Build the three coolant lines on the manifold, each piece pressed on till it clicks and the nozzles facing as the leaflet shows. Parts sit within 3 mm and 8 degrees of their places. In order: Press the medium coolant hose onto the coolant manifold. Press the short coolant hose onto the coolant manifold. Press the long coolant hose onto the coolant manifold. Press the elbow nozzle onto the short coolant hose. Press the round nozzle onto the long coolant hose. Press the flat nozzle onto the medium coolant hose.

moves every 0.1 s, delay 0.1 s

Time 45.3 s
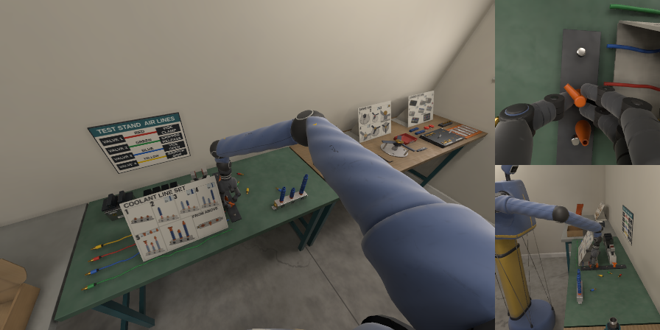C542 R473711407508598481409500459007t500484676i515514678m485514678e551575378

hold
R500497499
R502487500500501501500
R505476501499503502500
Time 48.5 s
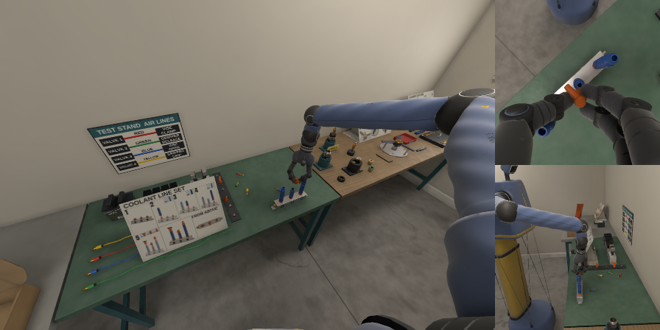C542 R566675418490598484407497537007t500484676i515513678m485514678e638551352

R494515491502500501500
R496511495502500500500
R498509497
R498509498
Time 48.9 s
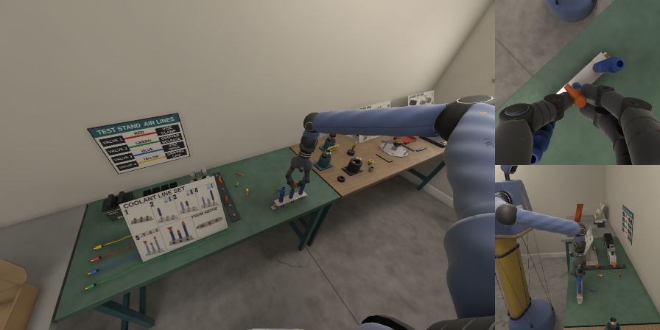C542 R564681416490599486407495537007t500484676i515513678m485514678e639555351

R499509498
R499508499
R499508499e496504503
R500510498m500492497
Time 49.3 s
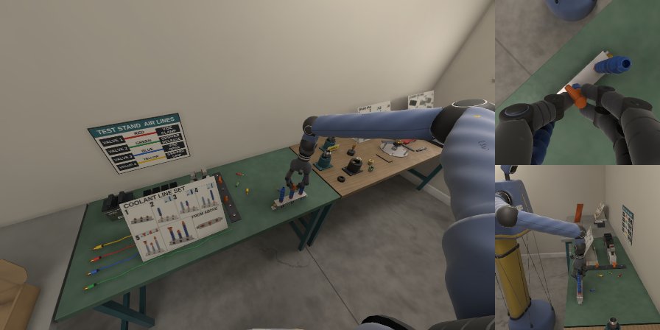C542 R564685417489599486407495537007t500484676i515514678m485513678e639556352

R500508498t500508497i500493498
Rt500510497m500491496
hold
hold
R499500499t500509497
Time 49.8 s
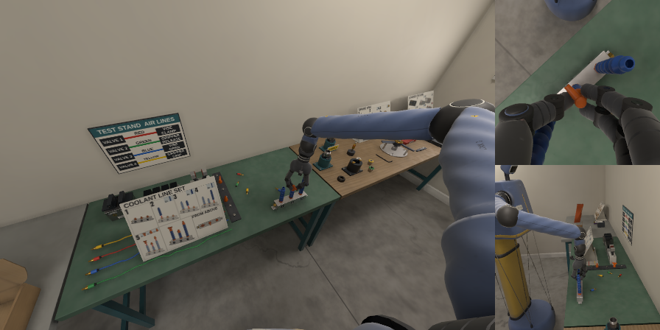C542 R564686417489598487407495537007t500484676i515514678m485514678e639557352

R499497499
R499497499
hold
hold
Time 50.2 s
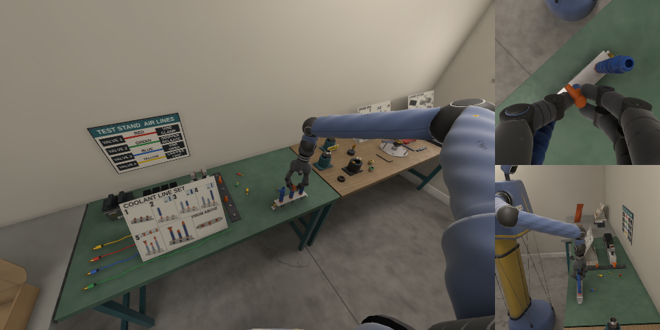C542 R564685416489599486407495537007t500484676i515514678m485514678e639557352

Rt500505498i500496498m500495498
Rt500500499i500499500m500499500
Rt500498500i500502500m500502500
Rt500497500i500503500m500503500
Rt500497500i500504500m500505500
Rt500493500i500509500m500509500
Rt500493500i500510500m500509500
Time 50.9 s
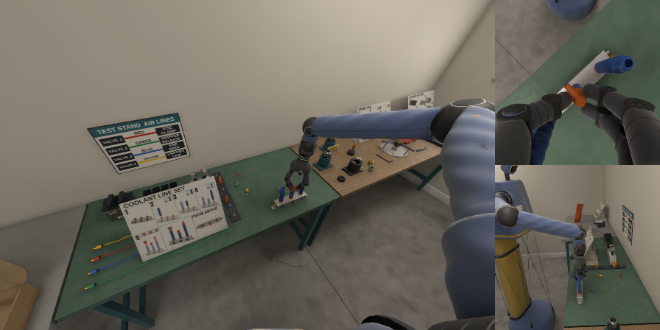C542 R564685416489599487407495537017t500479676i515519678m485519678e639556352

Rt500494500i500507500
hold
hold
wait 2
R499487499t500497500i500503500m500503500
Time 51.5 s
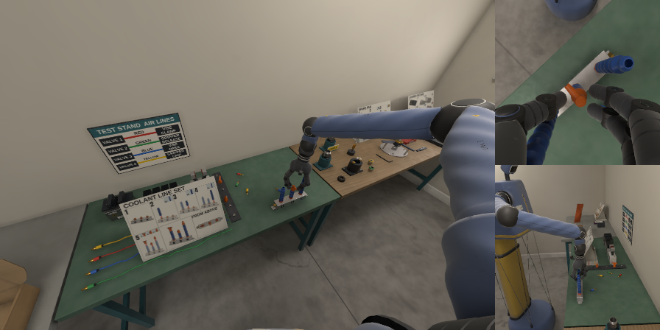C542 R564685416489599487407495537030t500473676i515525678m485525678e639556352

R498475499
R498471499502499501500m500503500
R497473498503497502500
R496478498505495503500e509489492
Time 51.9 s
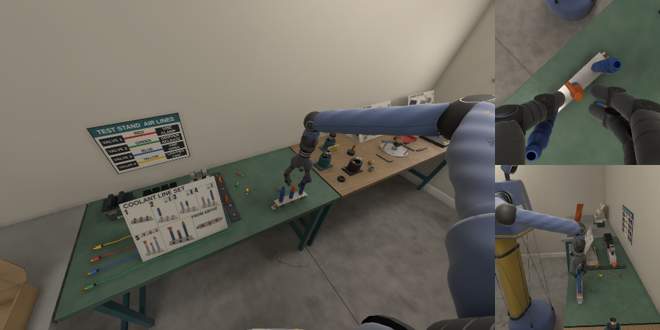C542 R564676416489599489407493536035t500470676i515528678m485528678e642552349

R495483499507493503500e512492490
R493488499510491504500e516498486
R492490498512489505500
R490492498513488504500
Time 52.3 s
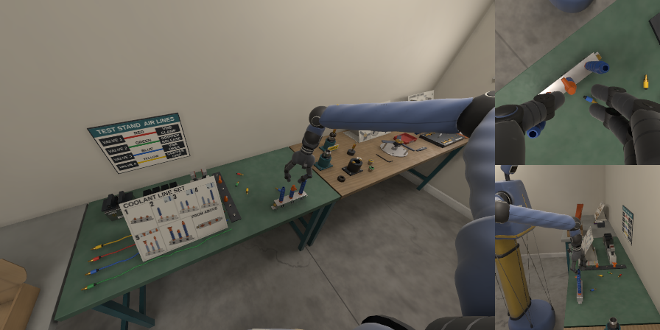C542 R562668416484599499404485523036t500470676i515528678m485529678e649548343

R486493498514489504500
R480497497513489505500
R476499497513489505500
R470500498514489505500
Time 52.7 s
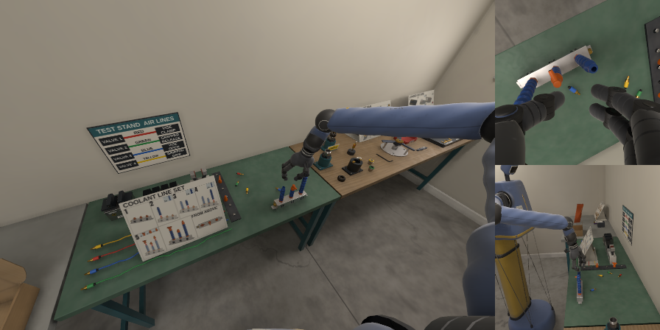C542 R554667417477596515403476501036t500470676i515528678m485529678e655550338

R466501498514489505500e506509495
R461503497514489505500
R456505497514489506500
R453508497514489506500e497520504
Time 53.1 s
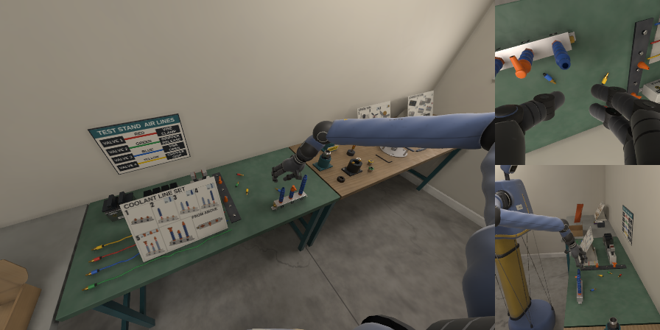C542 R538670417467590529406472479036t500470676i515528678m485529678e654557338

R452507498515489505500e493519507
R451508496515489505500e491521508
R451508496515490505500
R453510496515490505500
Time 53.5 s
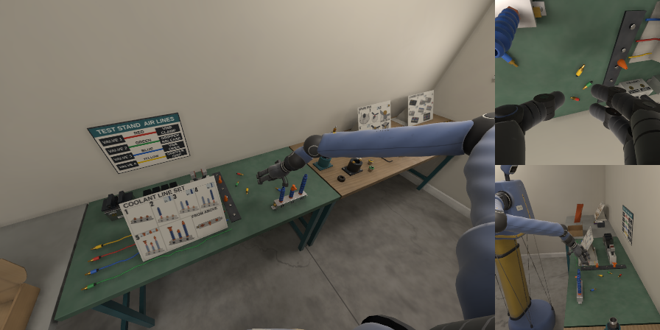C542 R517672416455580541413473458036t500470676i515528678m485529678e649563343

R455512495515490505500e491530506
R458512495516490505500e489529506
R460513495516490505500
R463515495516491505500
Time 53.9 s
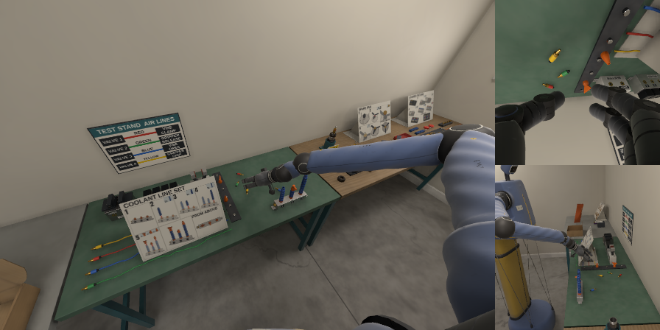C542 R498677415444567549423479440036t500470676i515528678m485529678e643575347

R465517493516491506500
R468518493516491506500e486536502
R469520493516491505500
R469524493516491505500
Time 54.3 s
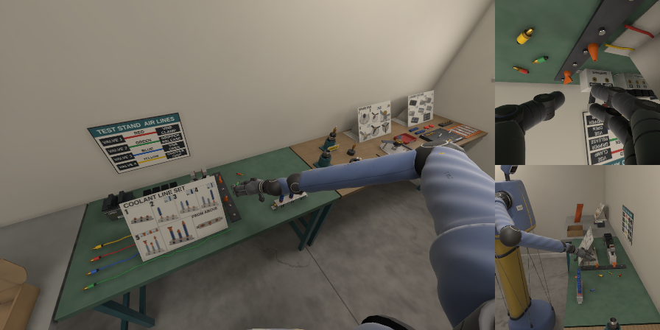C542 R482684413432551553434489426036t500470676i515528678m485529678e636590349

R471529494515493505500
R479528498511496503500
R488524499e484524501
R495514499502500501500e491512501
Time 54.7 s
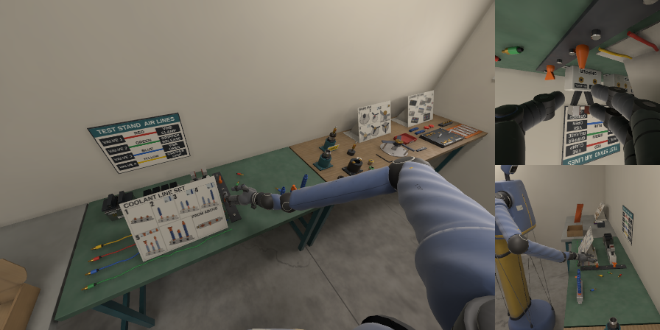C542 R472696412426538555441500419036t500470676i515528678m485529678e628605350

R498504499501500501500
hold
hold
hold
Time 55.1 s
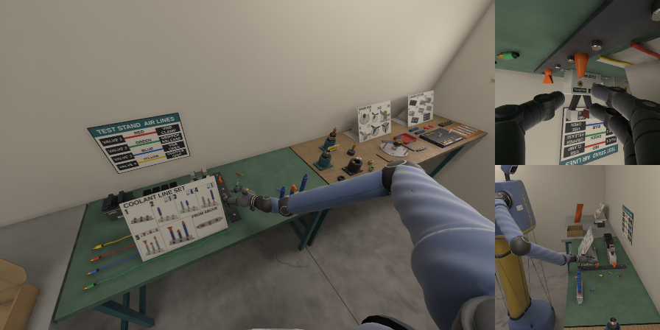C542 R471698412425537555441500419036t500470676i515528678m485529678e627606350

hold
R499500499
hold
hold
hold
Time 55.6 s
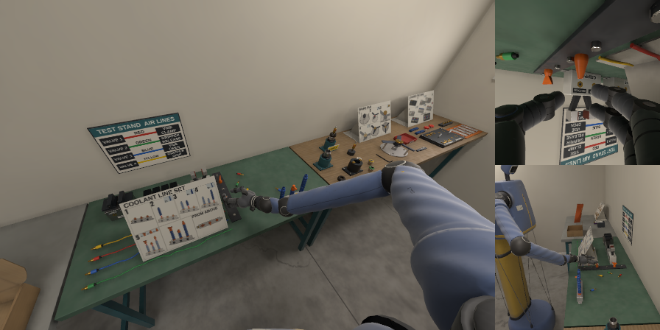C542 R471698412425537555441500419036t500470676i515528678m485529678e627606350

R495508500
R490517501
R489519503t500503499i500497499m500497499
R491516504t500503500i500496500m500496500
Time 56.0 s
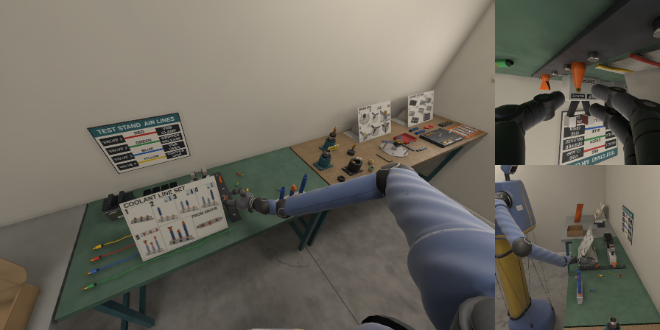C542 R468705414425537555441500419035t500471676i515528678m485528678e622611351

R492514504t500504500i500495500m500495500e486508504
R493512504500500500500t500503501e488506504
R495507502t500501500i500499500m500499500
Rt500505499i500496499m500496499
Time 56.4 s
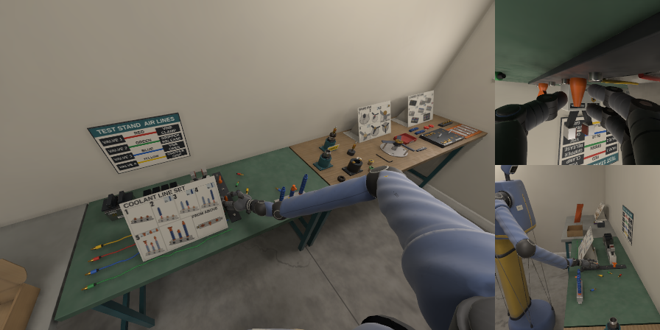C542 R465710415425537555441500419026t500475676i515523678m485524678e618614352

Rt500502500i500499500m500499500
Rt500505499i500496499m500496499
Rt500503501i500496501m500496501
Rt500503501
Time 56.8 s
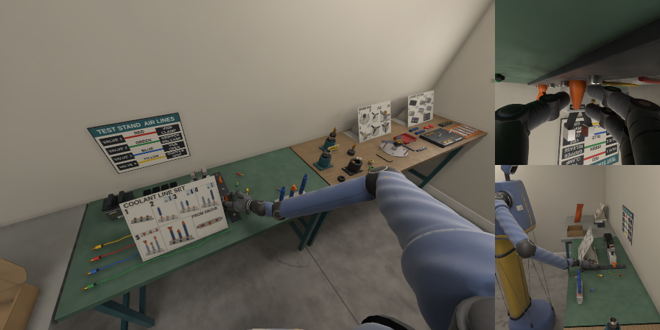C542 R465710416425537555441500419018t500479676i515520678m485520678e618614352

Rt500503501i500496501m500496501
Rt500499500i500500499m500495500
Rt500499500m500494500
Rm500494500
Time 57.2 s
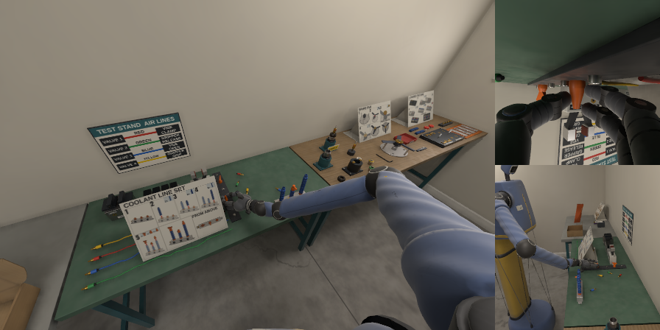C542 R465710416425537555441500419016t500479677i515519678m485515678e618614352

Rm500494500
Ri500501501m500494500
Rt500504499i500499500m500498499
Rt500508497i500496499m500496497
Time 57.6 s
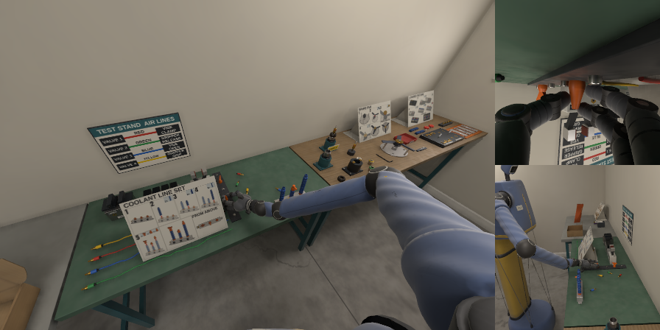C542 R465710415425537555441500419013t500479677i515520678m485510679e618614352

Rm500497498
Rm500496498
Rt500506498i500495498m500495498
Rt500508497i500494498m500494497
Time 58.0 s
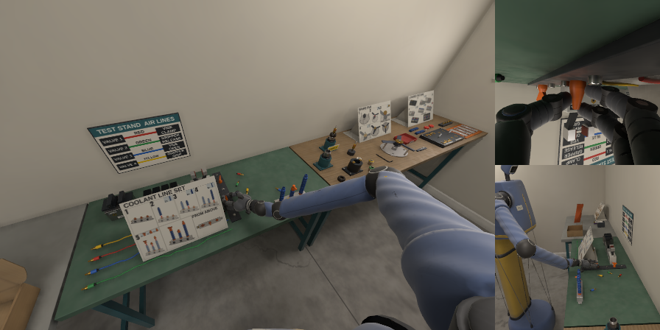C542 R465710416425537555441500419011t500481676i515519678m485510678e618614352

hold
Rm500494498
R499497499
R499486499
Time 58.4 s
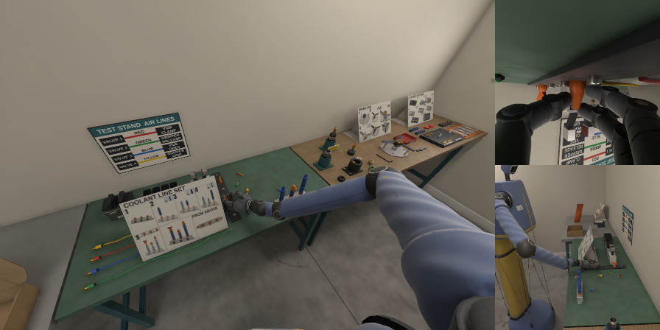C542 R465710415425537555441500419010t500481676i515519677m485510678e618614352

R501473499
R506467500
R514467499e520475499
R528471499
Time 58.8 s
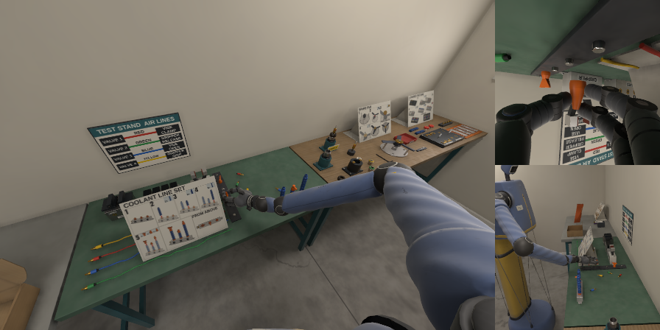C542 R469698415425537555441500419010t500481676i515519677m485510678e625606351

R540473499500501500500i500494498
R546475499t500510496i500493497m500493497e540475481
R547475499i500492497e539473480
R547476499500500499500t500511496i500491497m500491496e538475477
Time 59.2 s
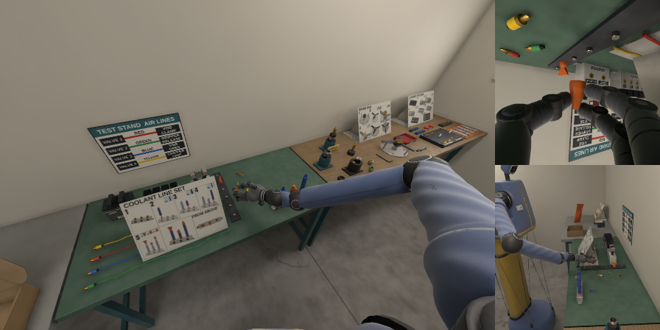C542 R489687415426537556440500420010t500482676i515518677m485510678e641594344

R547478499500501499500e538477474
R547477500m500492497e536478472
R548477500e535477470
R549477501501500500500e534478468
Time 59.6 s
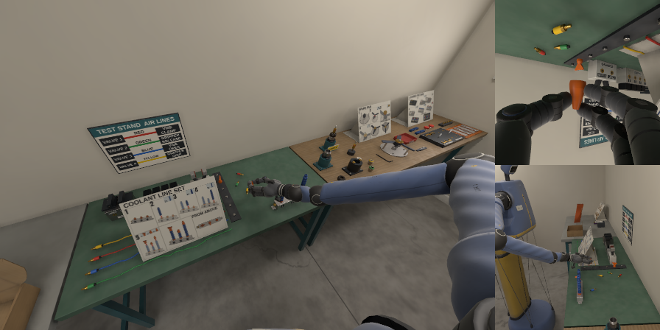C542 R510677415427538557439501421010t500482676i515518677m485510678e658584331

R548479500e532479467
R548479500e530480466
R549480501500501500500e528482465
R549481501e526482465
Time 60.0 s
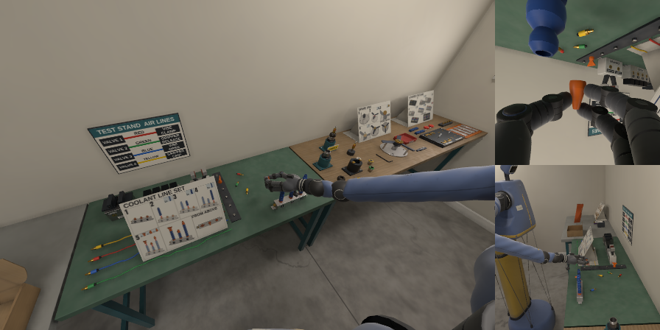C542 R532668416428538558438501421010t500482676i515518677m485510678e671575316

R549481501500501499500
R548482501500502499500
R549481501500503499500
R549482501499503499500
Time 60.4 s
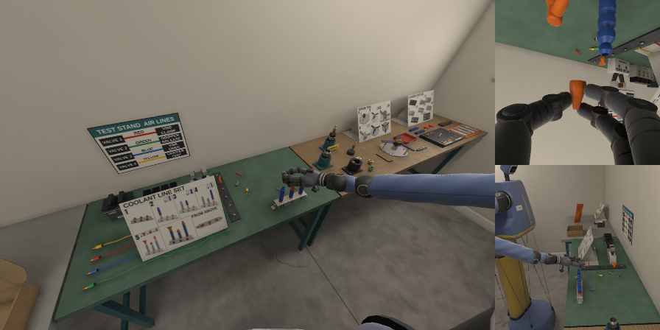C542 R555661417430539560436502423010t500482676i515518677m485510678e681568299

R549482501499503499500e516488465
R548483501500503498500e514488467
R546486500500503498500
R536494500
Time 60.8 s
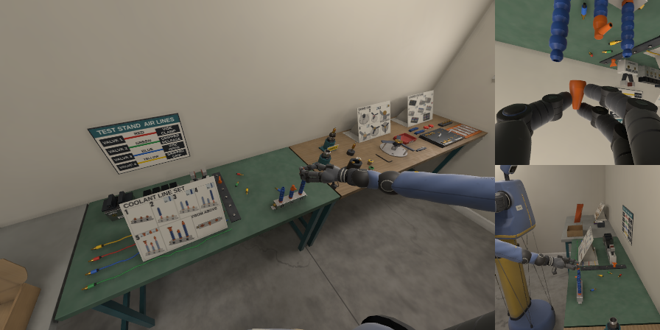C542 R577654418434541563432503427010t500482676i515518677m485510678e687564284

R523501500500501500500
R510502500
R502500500
R499499499
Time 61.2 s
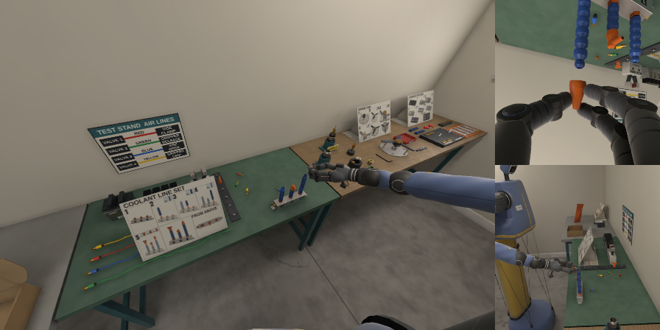C542 R583655418434540563432502427010t500482676i515518677m485510678e688564281

hold
hold
hold
hold
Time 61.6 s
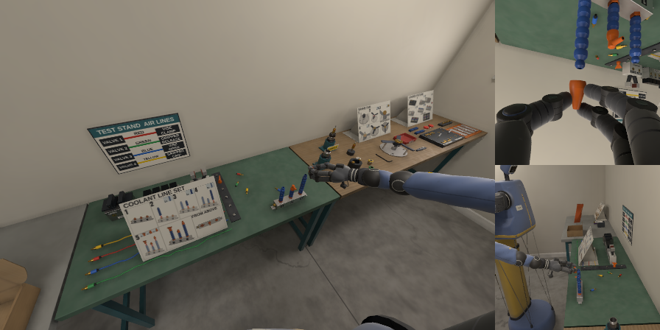C542 R583655418434541563432503427010t500482676i515518677m485510678e688564281

R499498499
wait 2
R492502504499501500500
R487507508499502500500
R488509508
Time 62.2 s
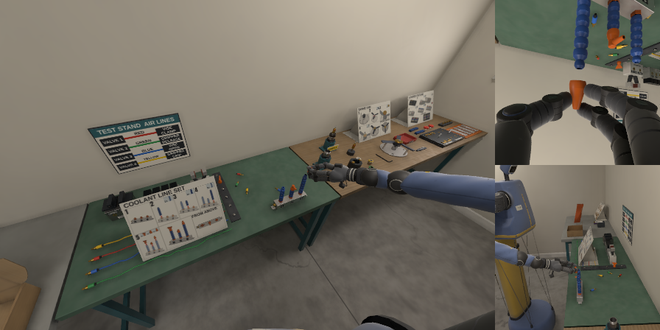C542 R581657421435541564430502428010t500482676i515518677m485510678e687565285

R492509504
R497507500
R499507498
R499508498
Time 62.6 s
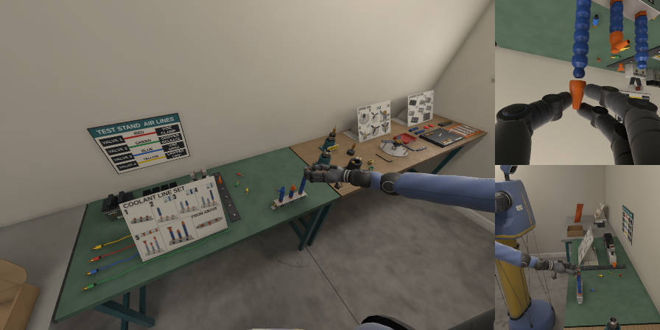C542 R579661422435541564430502428010t500482676i515518677m485510678e686566288

R499508498
R499508499
R499510499
hold
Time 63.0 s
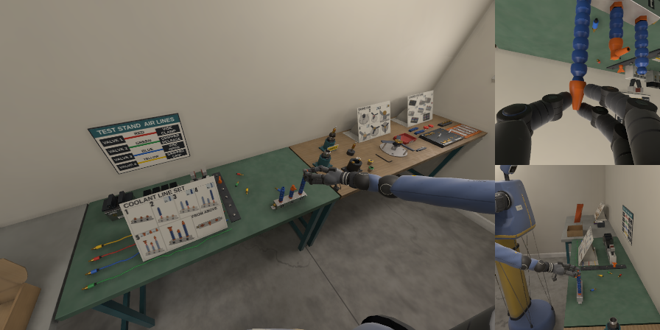C542 R579664422435540564430502428010t500482676i515518677m485510678e685567290

hold
hold
R499499498e499499502
R498496498e500496501
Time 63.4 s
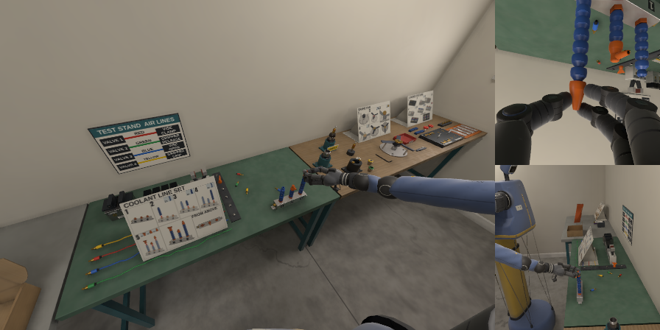C542 R579665422435541564430502428010t500482676i515518677m485510678e685567290

R498496499
hold
R498496498
hold
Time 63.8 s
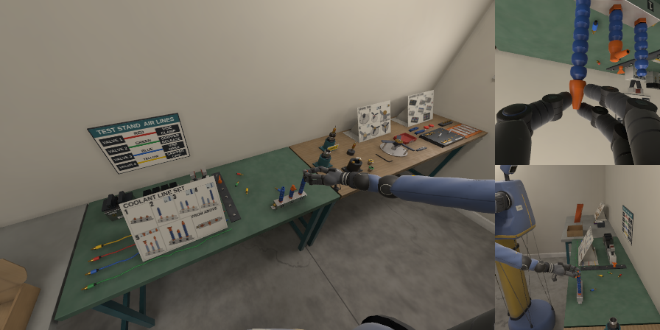C542 R579664422435541564430502428010t500482676i515518677m485510678e685566290

Rt500508497i500494498m500494498
Rt500503499i500498499m500498499
Rt500499500i500501500m500501500
Rt500498500i500503500m500502500
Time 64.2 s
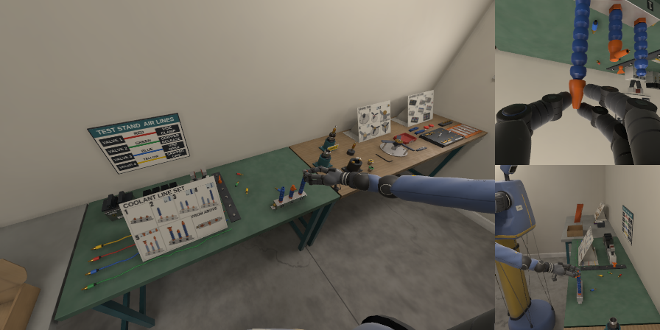C542 R579664422435541564430502428011t500481676i515518677m485510678e685566290

Rt500497500i500504500m500504500
Rt500496500i500505500m500505500
Rt500493500i500506501m500513500
Rt500495500i500503501m500512500
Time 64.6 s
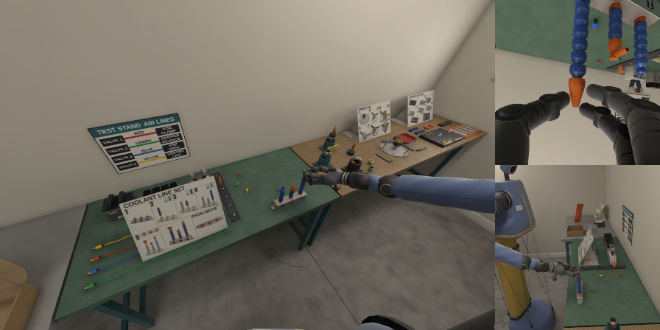C542 R579664422435541564430502428021t500476676i515523677m485516678e685566290

Ri500502501
hold
hold
hold
R503488495t500497500i500503500m500503500
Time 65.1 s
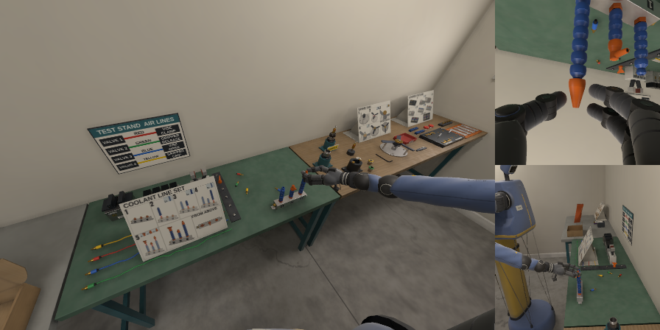C542 R579664422435541564430502428030t500473676i515525678m485525678e685566290

R507478491
R506474489501499498500i500503500
R500476490501498495500
R489484496502496491500
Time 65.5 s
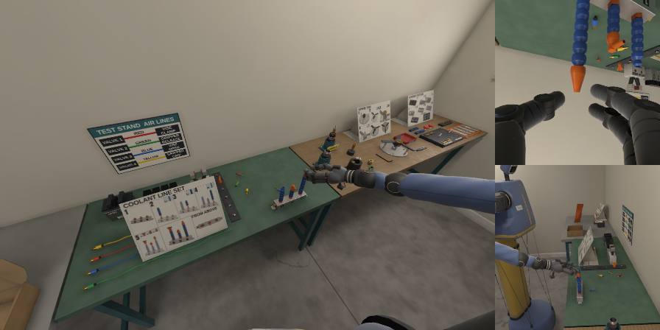C542 R581656418436542564431504428035t500470676i515528678m485528678e688564281

R479492501503493488500
R472499504503492486500
R469501505503491485500
R468501504503490484500e488493532
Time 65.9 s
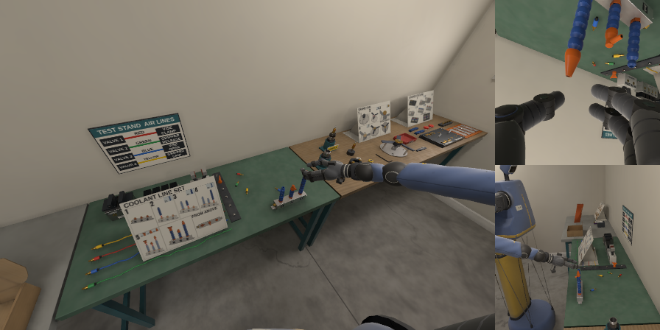C542 R572654419438551560441520422036t500470676i515528678m485528678e685562290

R468502504503490484500e486492534
R467501505503490485500e483493537
R466503505502489485500e480491540
R465504507502488485500e476490543
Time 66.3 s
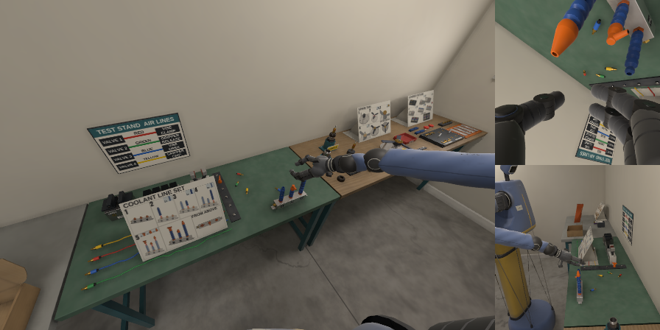C542 R559656421442562553460536415036t500470676i515528678m485528678e678558306

R463505509502488485500e473489545
R460506509501488485500e468490548
R459506510501489485500e464488549
R458507512501488486500e458487551
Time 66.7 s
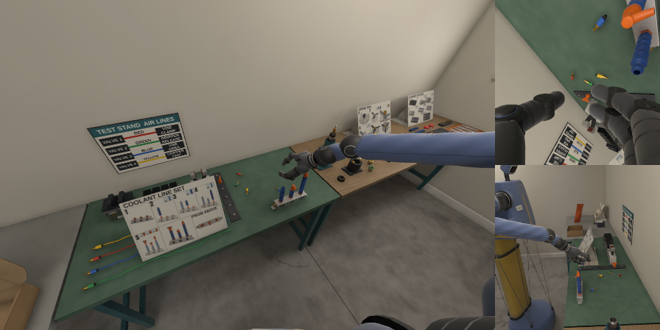C542 R543658425449573545486544412036t500470676i515528678m485528678e664552327

R456508513501488486500e452485552
R453511513500488486500
R452510515500487486500
R451510517500487486500e443507545
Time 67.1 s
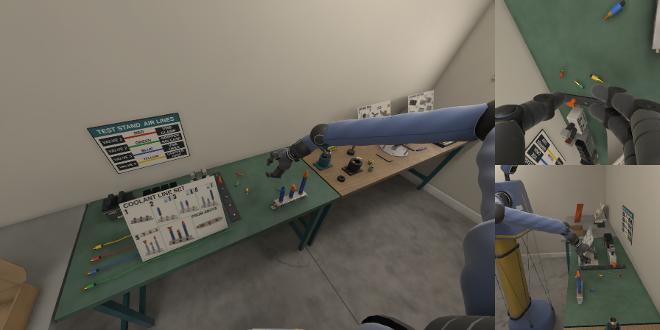C542 R523664431457583537512546412036t500470676i515528678m485528678e641547349

R450511516499487487500e444520540
R452513515499487487500e439515538
R454513515499487488500e435508535
R454512514498487489500e433505531
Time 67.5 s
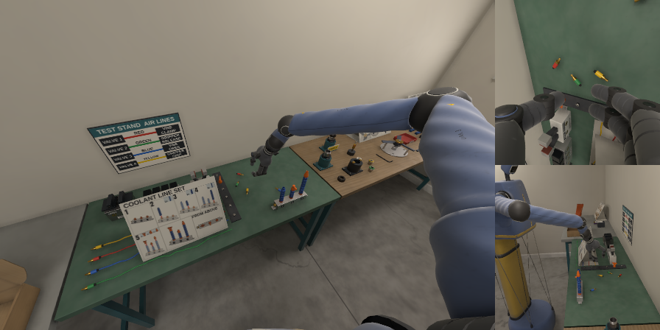C542 R503670439468590528539539417036t500470676i515528678m485528678e615553366

R454513513498486489500e428504528
R455512513498486489500
R457513512498486489500
R459514511498486490500
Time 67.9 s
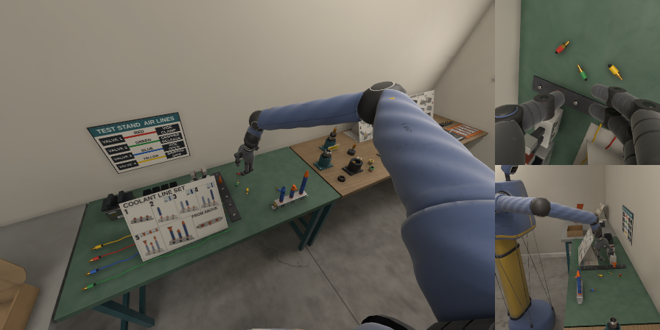C542 R484676445478596517562527426036t500470676i515528678m485528678e584553376

R459513511497487490500
R461513510497487491500
R462513510497487492500
R465513509497487492500e424526497
